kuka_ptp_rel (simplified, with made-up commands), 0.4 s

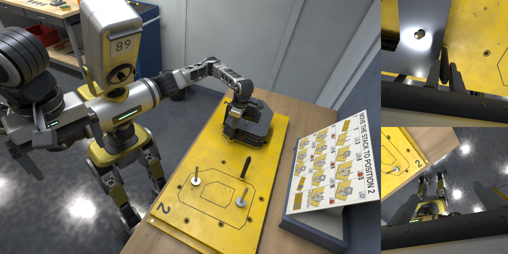R joints -12 147 50 81 146 -113 36, 333 -229 465, 0 0 -100, 0 -100 0, 110. L joints 130 97 -119 120 -89 102 45, 305 425 124, 0 1 -100, 35 -94 -1, 18. Torso joints 423. Base. Camera 675 -241 814, -50 50 -70, 68 73 4

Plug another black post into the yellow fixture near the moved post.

R: PTP_REL {A1 0.01, A2 -0.10, A3 -0.03, A4 0.09, A5 -0.04, A6 0.04, A7 -0.02}
L: PTP_REL {A1 -0.07, A2 -2.47, A3 0.53, A4 0.46, A5 0.56, A6 1.20, A7 2.52}
L: GRIP(0.0)
